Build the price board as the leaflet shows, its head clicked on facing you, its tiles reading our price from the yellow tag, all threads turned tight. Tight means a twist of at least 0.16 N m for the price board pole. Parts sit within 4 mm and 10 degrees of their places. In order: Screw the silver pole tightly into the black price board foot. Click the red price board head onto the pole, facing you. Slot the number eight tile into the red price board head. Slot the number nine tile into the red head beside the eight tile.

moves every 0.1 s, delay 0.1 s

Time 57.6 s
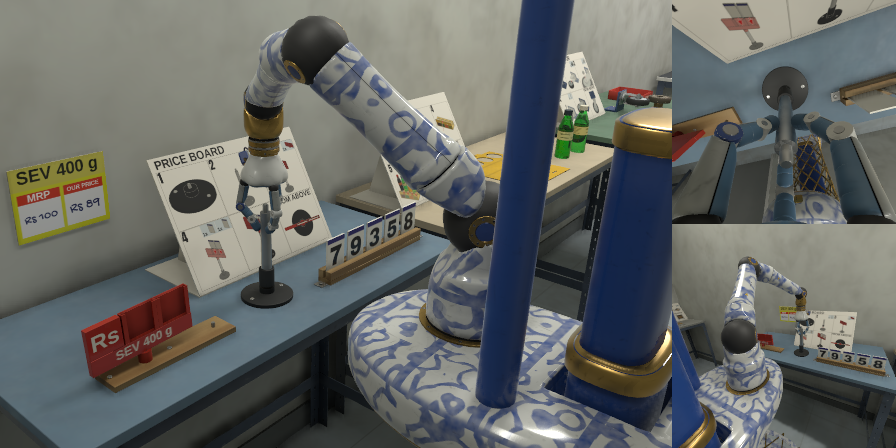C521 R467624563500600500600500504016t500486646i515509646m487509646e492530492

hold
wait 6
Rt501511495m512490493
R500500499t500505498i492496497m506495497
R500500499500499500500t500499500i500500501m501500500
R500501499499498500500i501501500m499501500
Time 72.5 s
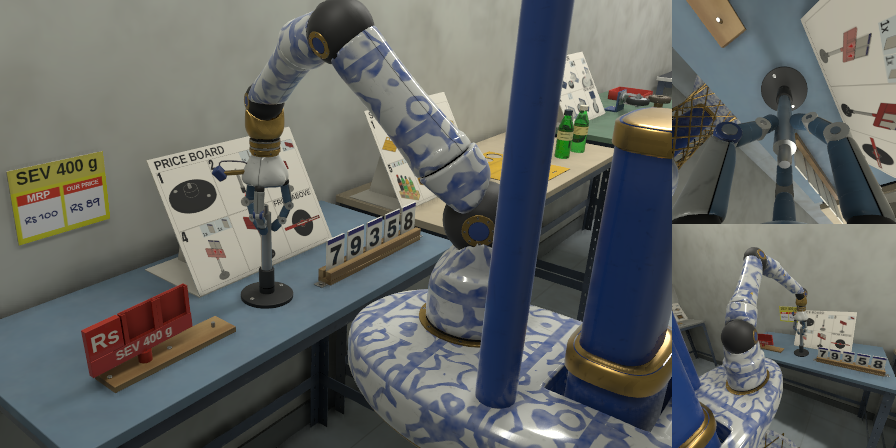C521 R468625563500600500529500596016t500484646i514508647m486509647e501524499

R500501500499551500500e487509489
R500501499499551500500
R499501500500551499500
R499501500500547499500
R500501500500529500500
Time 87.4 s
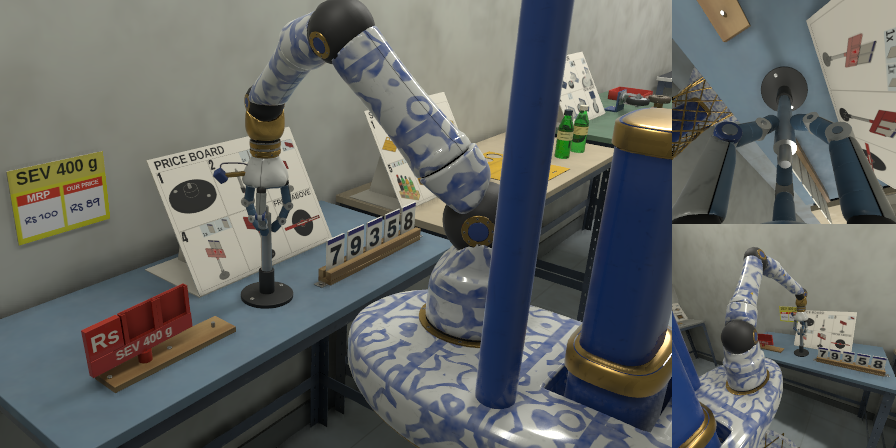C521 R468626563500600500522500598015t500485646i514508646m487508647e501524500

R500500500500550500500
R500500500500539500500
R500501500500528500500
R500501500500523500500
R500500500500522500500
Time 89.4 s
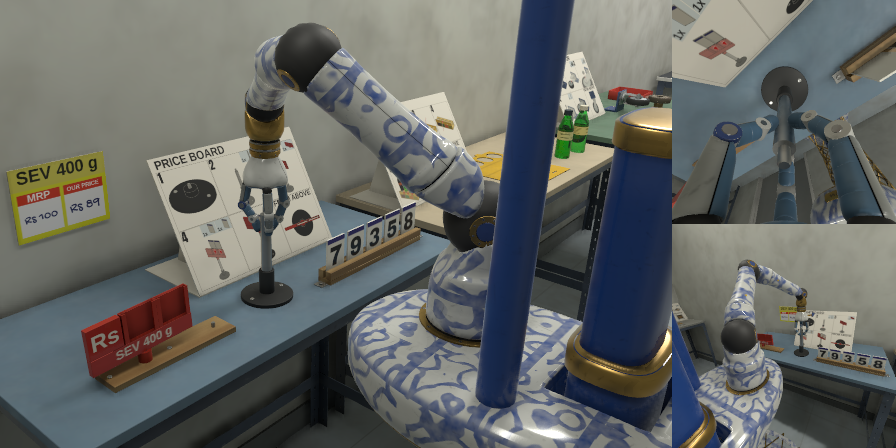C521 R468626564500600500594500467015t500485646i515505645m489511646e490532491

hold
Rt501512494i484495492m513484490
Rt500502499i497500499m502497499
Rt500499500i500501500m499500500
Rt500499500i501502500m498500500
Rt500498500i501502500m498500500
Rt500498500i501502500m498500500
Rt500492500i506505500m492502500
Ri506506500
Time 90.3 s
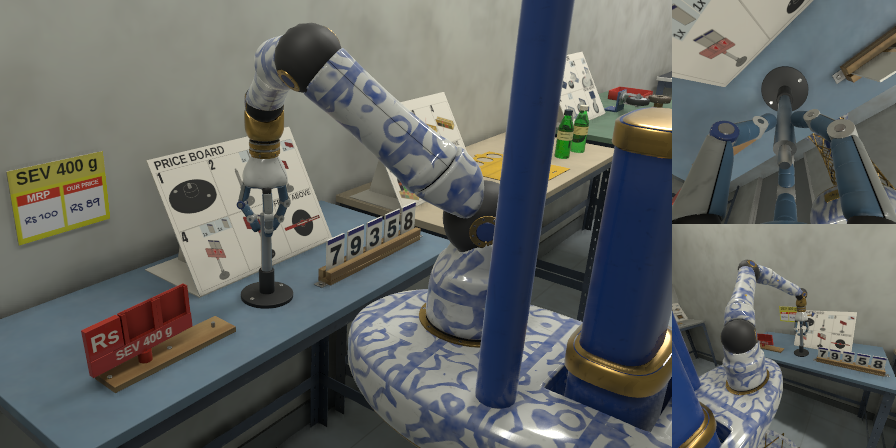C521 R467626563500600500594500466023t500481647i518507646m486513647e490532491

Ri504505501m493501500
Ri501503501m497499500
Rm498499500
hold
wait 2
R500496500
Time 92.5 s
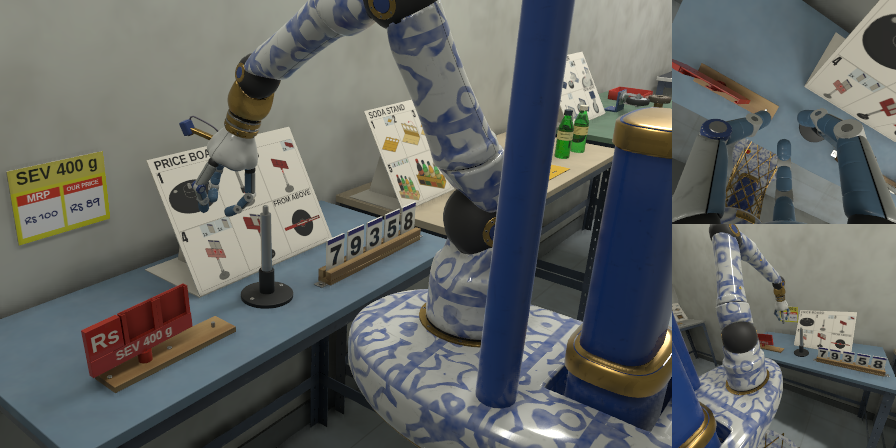C521 R447605535466594511557511582036t500474647i523513647m477513647e519509478

R479506470507463500500
R478506470506462500500
R477505469504462500500
R477505468503462500500
R476507468501462501500
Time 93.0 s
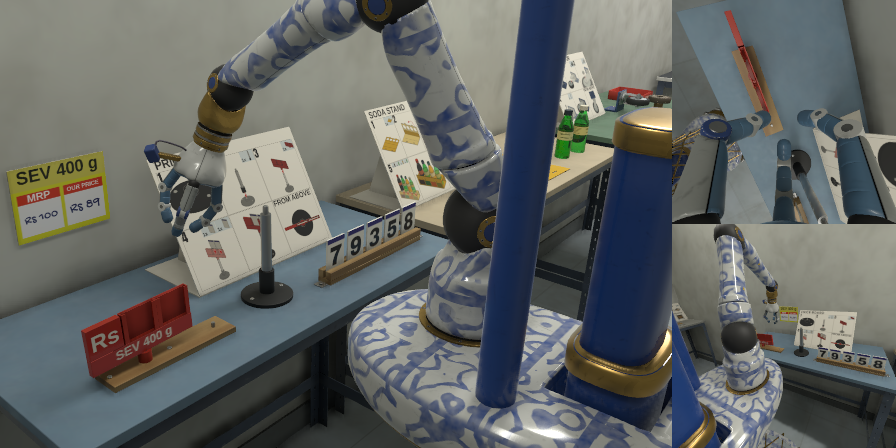C521 R434608518464593497490500599036t500474647i523513647m477513647e517510480

R475509467499462502500
R475514468497463502500
R478522472496468502500e470521510
R483528479496475502500e472522509
R490528487496484502500e478519509
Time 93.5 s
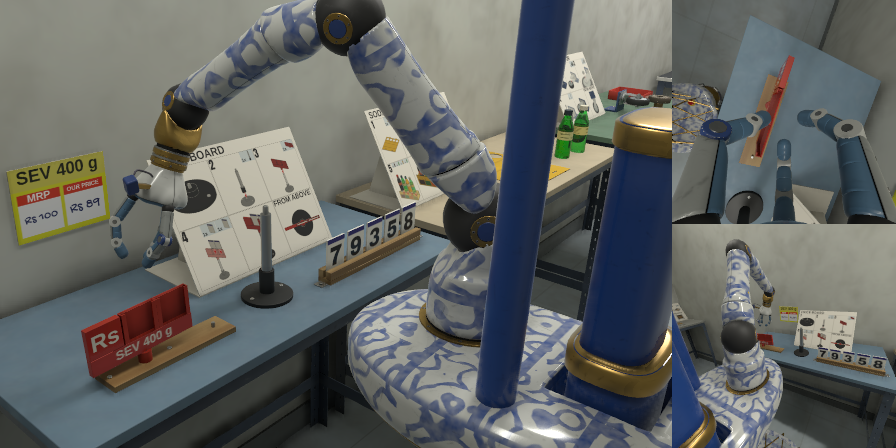C521 R421616501472592472431501573036t500474647i523513647m477513647e504518485

R495525494497491502500
R498519498
R500513499
hold
hold
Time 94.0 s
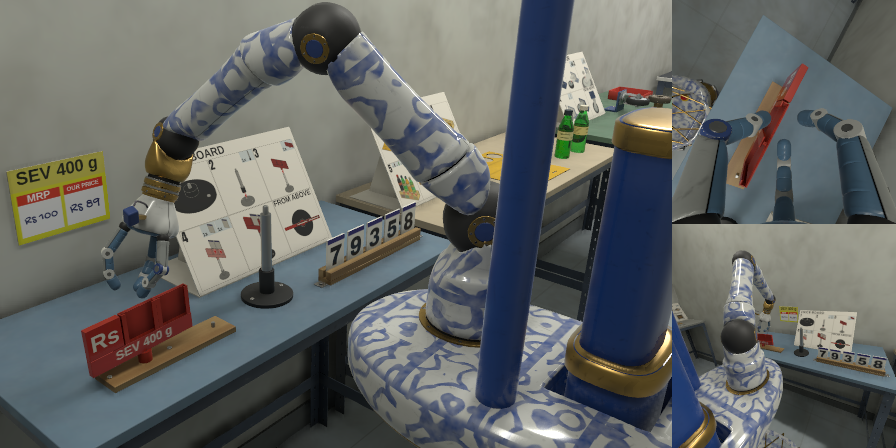C521 R419627498474590466423502564036t500474647i523513647m477513647e496525488

hold
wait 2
R498507501t500505500i495498500m504498500
R497514502500501499500i495497500m504497500
R497517502500502499500t500505500i495497500m504497500
R499516501t500505500i495497500m504497500
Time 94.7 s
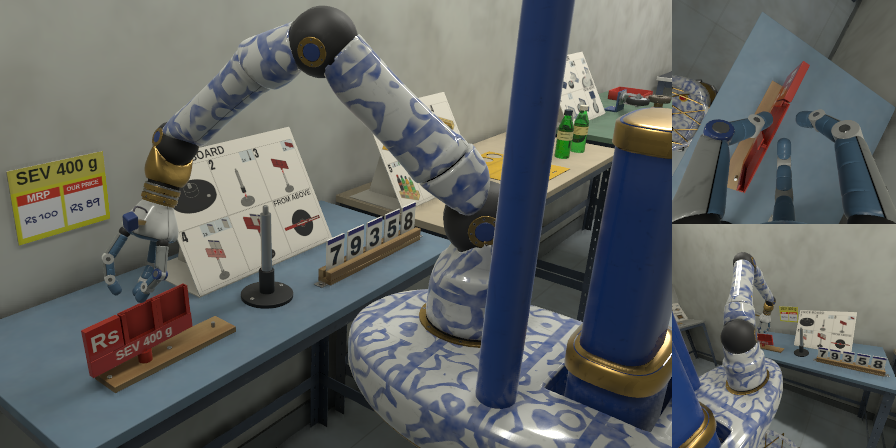C521 R419630498474591466423502564030t500478647i520512647m480512647e494527489

R500515501t500505500i495497500m505498500
R500515500t500505500i495497500m505498500
R501513499t500505500i495497500m505498500
R502510498t500505500i495497500m505497500
R501505499t500505500i495497500m505497500
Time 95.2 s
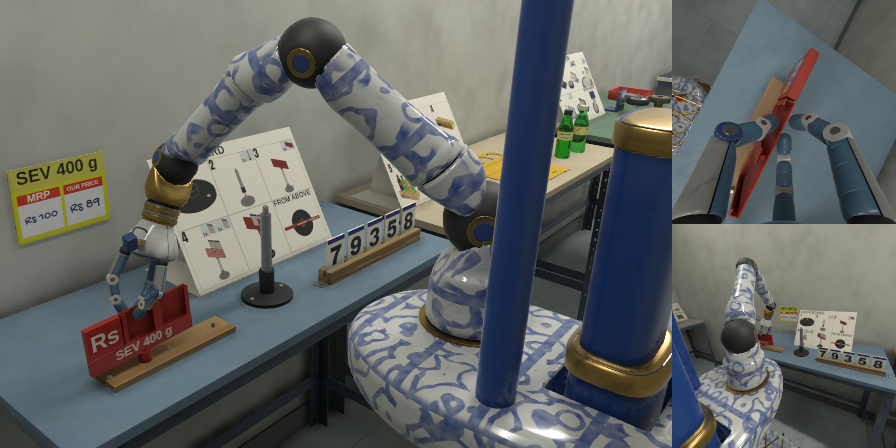C521 R419638499474591467424502565014t500485647i513507647m486508647e491530490

R501502500t500505500i494497499m505497500
Rt500500499i494497499m505497500
Rt500502499i498498499m501499499
Rt500510495i490493493m510493493
Rt500518491i482488486m518488486
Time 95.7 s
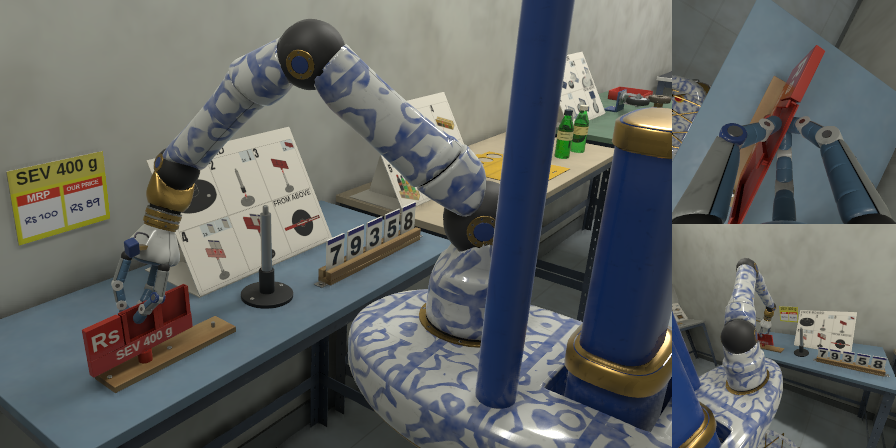C521 R419639498474591467424502565004t500488647i507505647m492506647e491531490

Rt500522487i476484480m524485481
Rm522485482
Ri478484481
hold
Rt500521487i479484482
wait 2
R500489500
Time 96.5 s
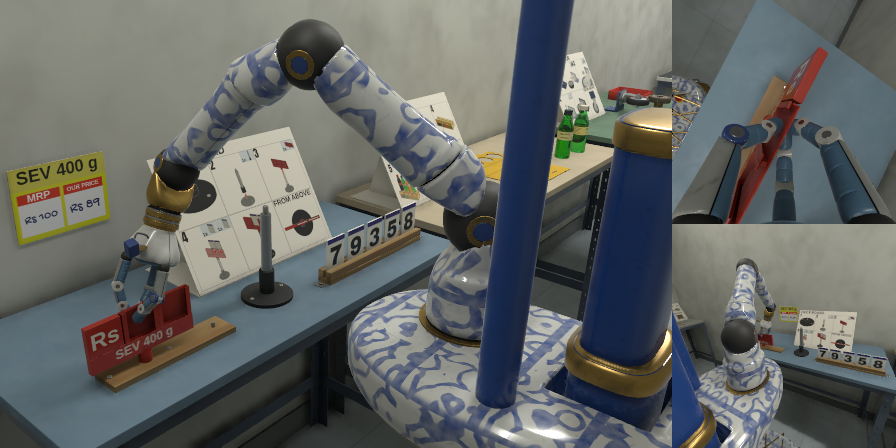C521 R419640498474591467424502565000t500491646i505505646m494504645e491531490

R500479501
R504471507
R509466513
R516463522500499501500i480483482m521485483
R520463528
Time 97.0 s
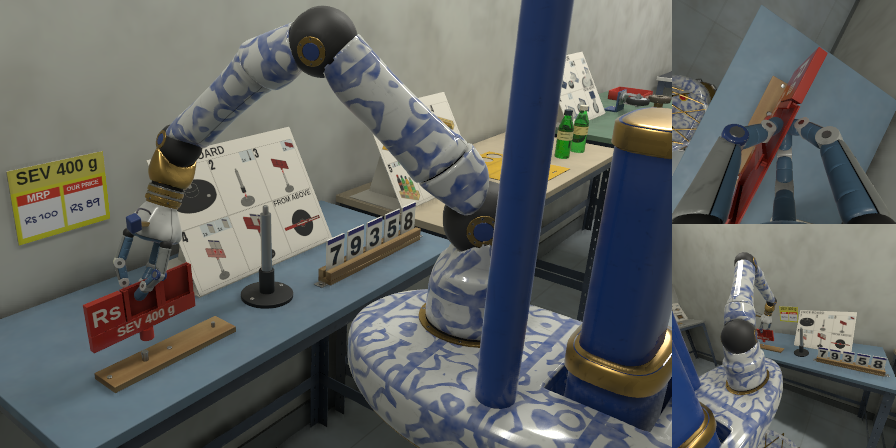C521 R421628501474591467424502565000t500491646i505505646m494504645e496525490

R522464531499499500500
R522464531499499500500e518487506
R522463531500498501500
R522463531
R522464532499499500500i480482482m520484483
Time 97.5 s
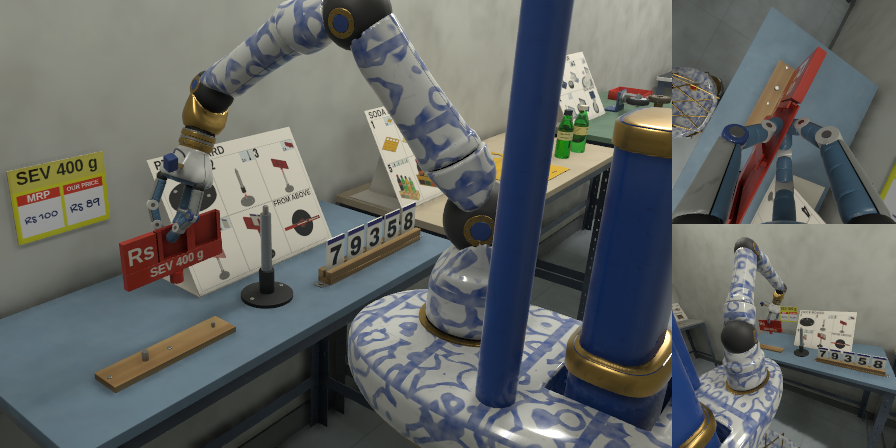C521 R432608517472590466423500564000t500491646i505504646m494504645e508517493

R522464532499499500500
R523465532
R524469533500498500500
R526475536
R527481538499499500500
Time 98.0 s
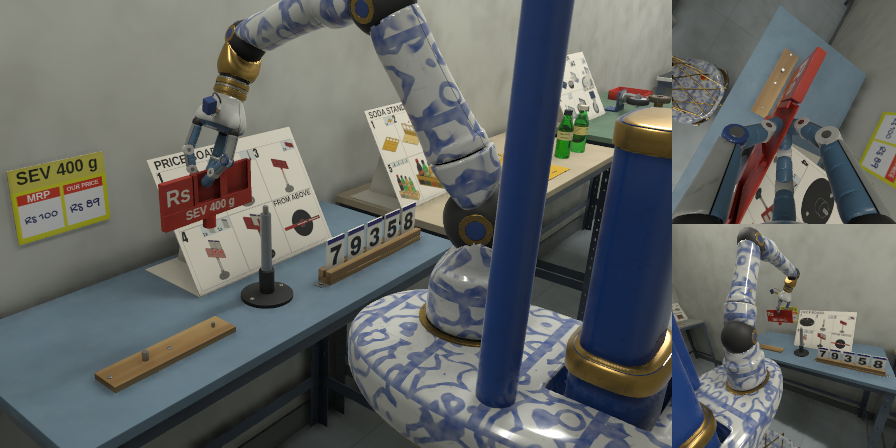C521 R445589534472589465422500562000t500491646i505504646m494504645e516513498

R527488539
R527494539t500522486i481482482m519484483
R527497538
R525500535
R520504528e497508514
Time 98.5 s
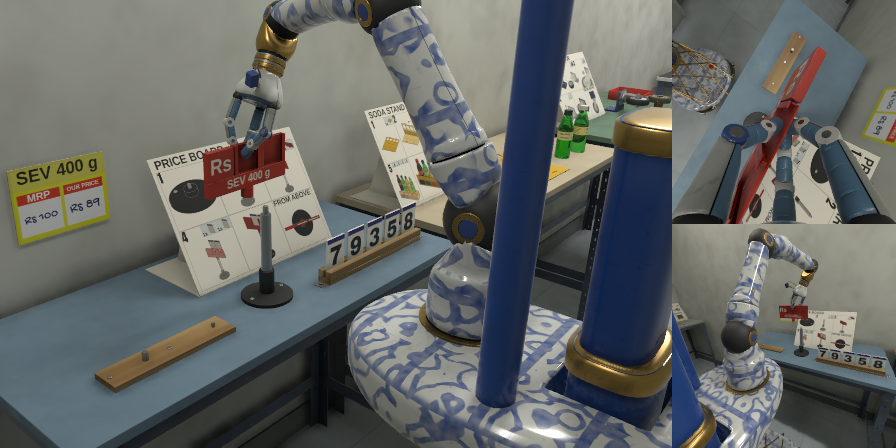C521 R460583554472589464421500561000t500491646i505504646m494504645e518515508

R514509521
R508511511i482481483m519484484
R504511505
R501506501
R500502500t500521487i476486480m522486481
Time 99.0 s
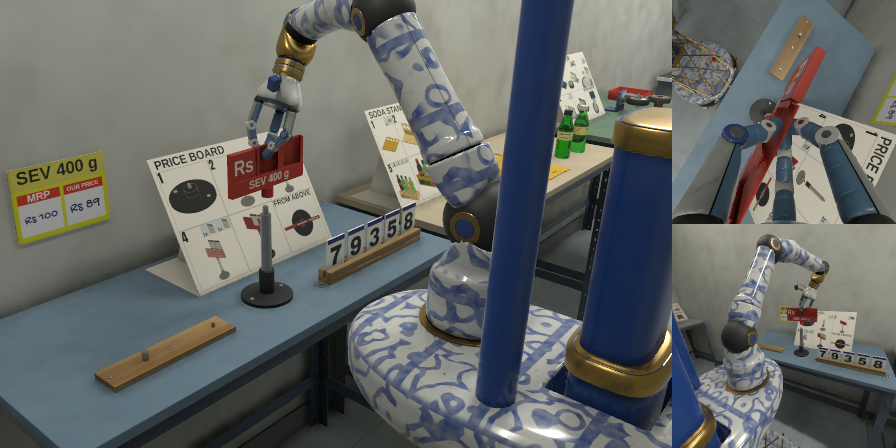C521 R467588564472589464421500561000t500491646i505504646m494504645e517518513

hold
hold
hold
R499501500
R498503500499501500500
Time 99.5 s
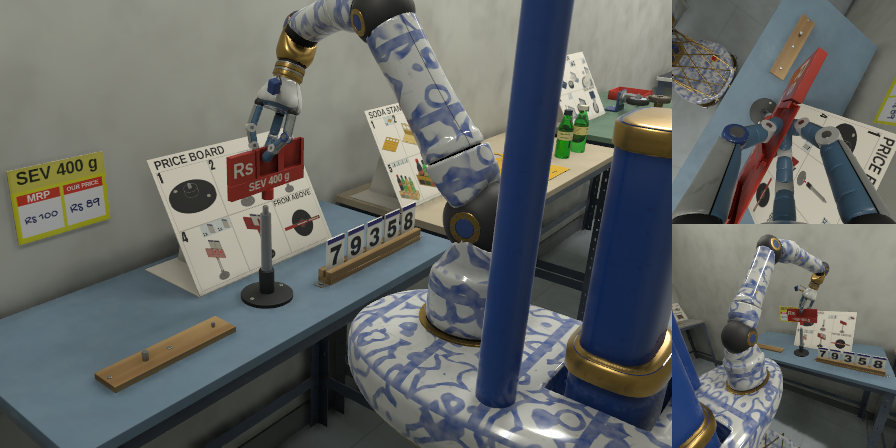C521 R467589564472589464421500561000t500491646i505505646m494504645e517518513

R497504500
R498504500499501500500
R499504499499501500500
R499505500
R499505500
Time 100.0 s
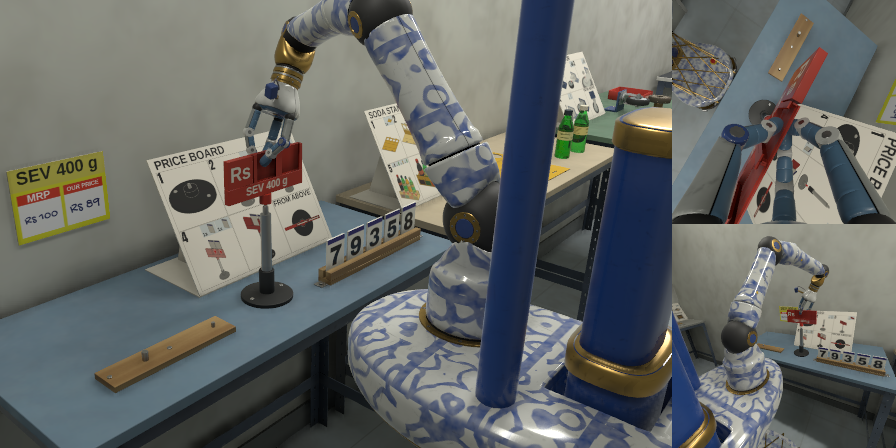C521 R465591564472588463422502563000t500491646i505505646m494504645e516519514

R499505500
R500505500
R500505500m522486482
R500505500
R501506500
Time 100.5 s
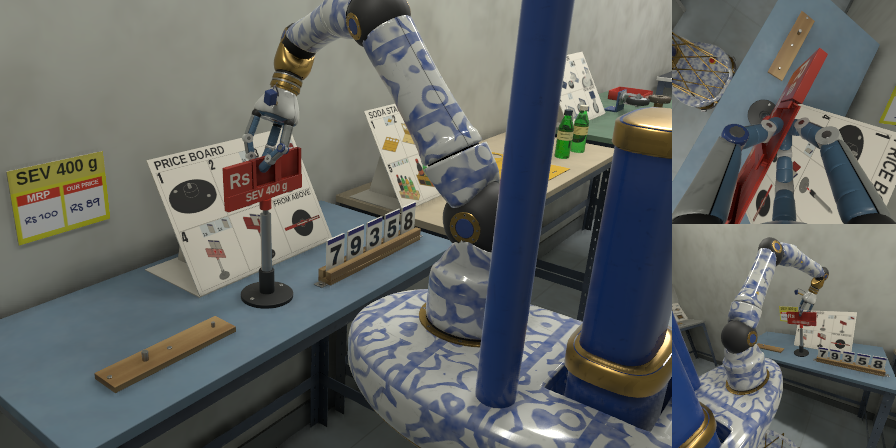C521 R465594564472588463422502563000t500491646i505505646m494504645e515520515

R501507500
R500507500
R500507500
R500508501500501499500
R500510501
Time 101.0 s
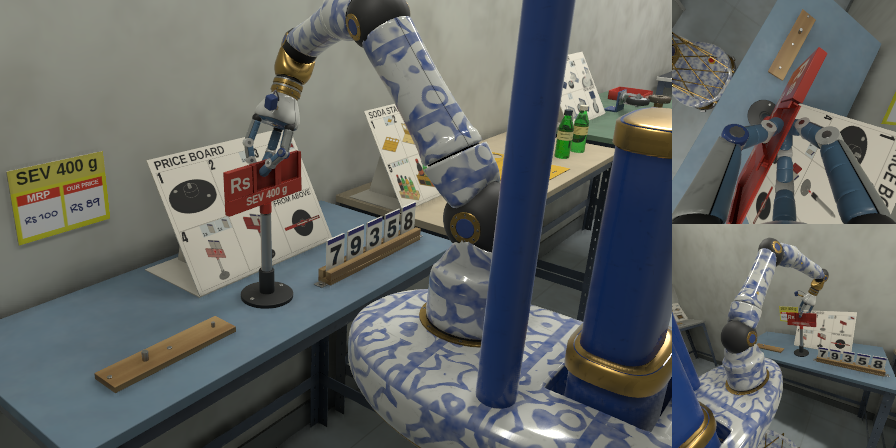C521 R465596564472588463422502563000t500491646i505505646m495505645e515520515

R499511500t500520488
R500510500
R500512500
R499500500
hold
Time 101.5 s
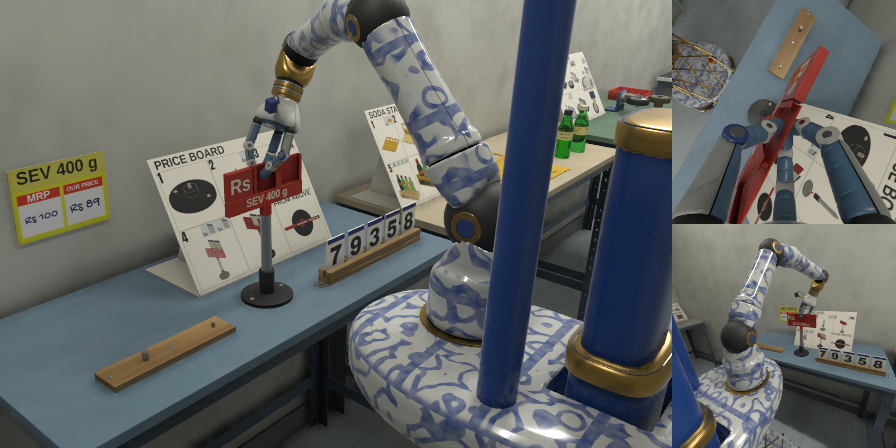C521 R465597564472588463423502564000t500492646i505505646m495505645e515520515

hold
hold
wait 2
R500498500
R500496500
hold
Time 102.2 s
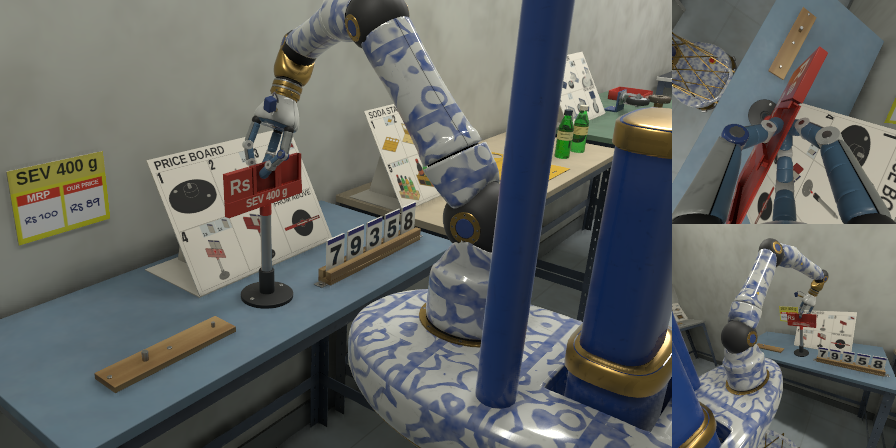C521 R465597564472589463423502563000t500491646i505505645m494505645e515520515

Ri477485481
hold
hold
R500499500
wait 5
Ri478485481
Rm521486482
R500500500t500515491i485489487m515490488
Rt500505498i497497497m503497497
Rt500499500i503500500m497500500
Rt500499500i504500500m496500500
Rt500498500i504500500m496500500
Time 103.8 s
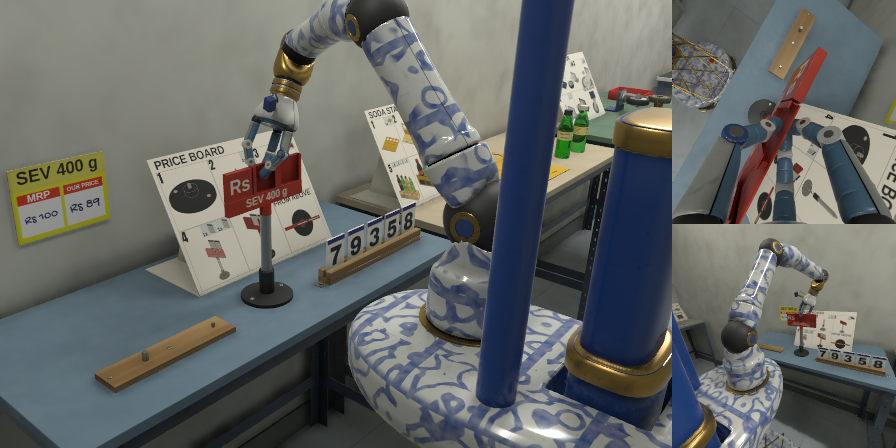C521 R465597564472589463423502563003t500489647i506506646m492506645e515520515

Rt500498499i503501500m497501500
Rt500494500i508503501m494503501
Rt500488500i513506501m489506501
Rt500488500i513506501m488506501
Rt500492500
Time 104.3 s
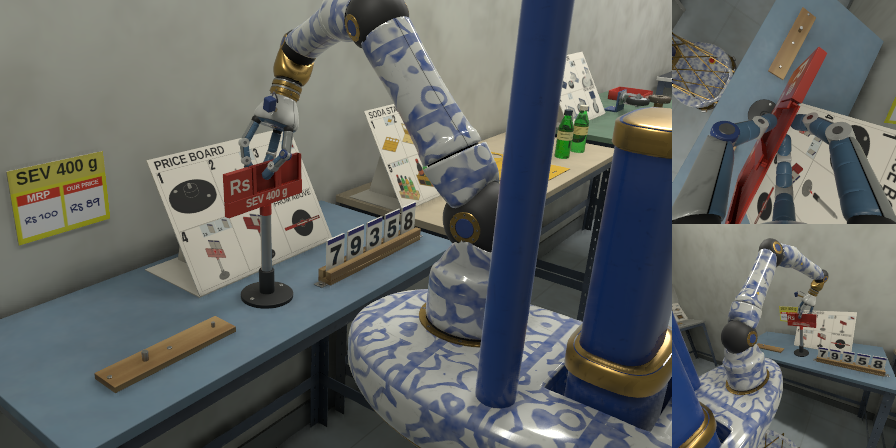C521 R465597564472589463423502563023t500480647i517510646m483510646e515520515

hold
hold
Ri500501500m500501500
hold
Ri499500500
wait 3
R500497500
R500487500
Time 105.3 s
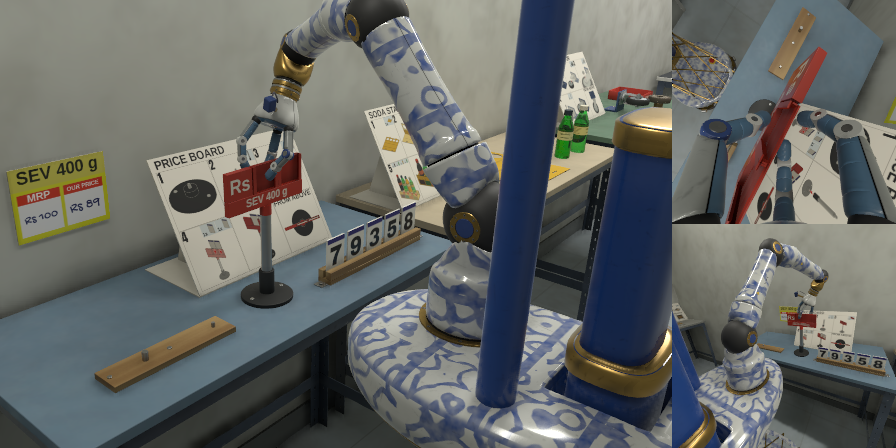C521 R465597564472589463423502563036t500474647i522513647m477513646e515520515

R501476501
R504469504502500500500
R510469509506501501500
R523479518513503501500
R535490526521504501500
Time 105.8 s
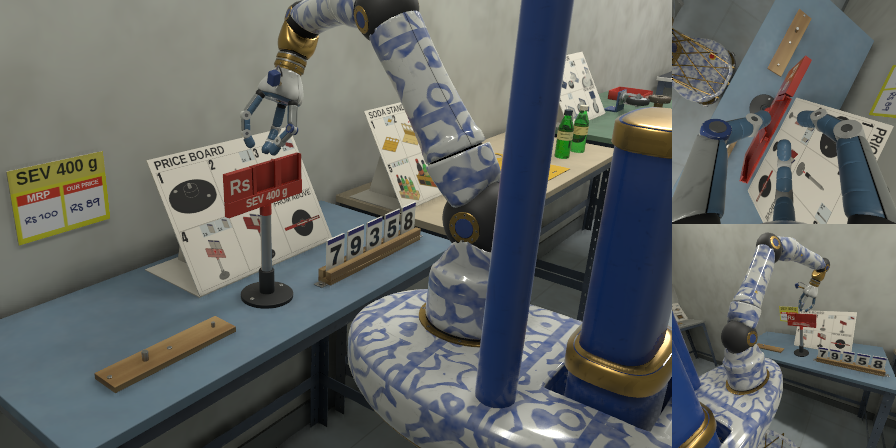C521 R468584567471591469424497564036t500474647i522513647m477513646e518517513

R539497528525504500500
R538500528527504498500
R538504529527504496500
R538508531527504494500
R538512533524504491500
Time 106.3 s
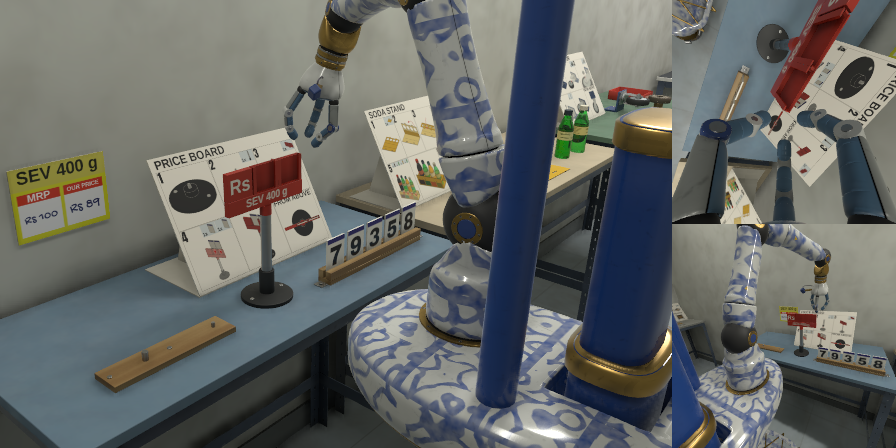C521 R489584583473595515427470562036t500474647i522513647m477513646e532507500

R536516533521503488500
R533522535516503485500
R531525535512503484500e475510512
R531527535507503482500
R531527535504504481500
